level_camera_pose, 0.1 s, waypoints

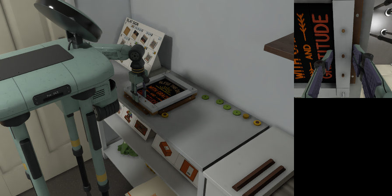R -75 803 1245, 0 100 0, -82 0 -58, 43. Base. Camera 848, -3 55 84, 100 5 0
R481701561500600500418500442043 B500500500

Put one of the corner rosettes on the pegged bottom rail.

R491693559499600501414500448049
